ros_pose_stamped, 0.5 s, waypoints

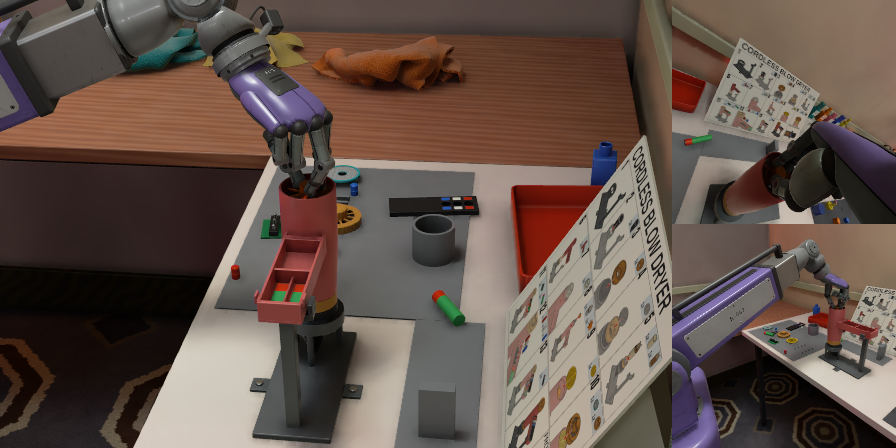R 660 157 233, 6 -5 -100, 93 -35 7, 9, tips 16 38 121, 24 61 123, 7 62 123, -8 29 64, -17 31 56. Base. Camera 1076 -865 795, -31 82 -49, 94 33 -4
pose: {position: {x: 0.6598, y: 0.1567, z: 0.2333}, orientation: {x: 0.822, y: 0.568, z: 0.011, w: 0.035}}
gripper: {position: 0.0091}
thumb: {thumb_x: 0.0159, thumb_y: 0.0376, thumb_z: 0.1212}
index: {index_x: 0.0237, index_y: 0.0610, index_z: 0.1226}
middle: {middle_x: 0.0068, middle_y: 0.0623, middle_z: 0.1232}
ring: {ring_x: -0.0080, ring_y: 0.0288, ring_z: 0.0639}
little: {little_x: -0.0170, little_y: 0.0309, little_z: 0.0562}
base: {forward: 0.0000, left: 0.0000, turn_left: 0.000}

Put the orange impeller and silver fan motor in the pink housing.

pose: {position: {x: 0.6599, y: 0.1560, z: 0.2261}, orientation: {x: 0.822, y: 0.568, z: 0.011, w: 0.035}}
gripper: {position: 0.0000}
thumb: {thumb_x: 0.0176, thumb_y: 0.0545, thumb_z: 0.1141}
index: {index_x: 0.0224, index_y: 0.0543, index_z: 0.1209}
middle: {middle_x: 0.0061, middle_y: 0.0514, middle_z: 0.1187}
ring: {ring_x: -0.0082, ring_y: 0.0289, ring_z: 0.0623}
little: {little_x: -0.0164, little_y: 0.0310, little_z: 0.0572}
base: {forward: 0.0000, left: 0.0001, turn_left: 0.000}
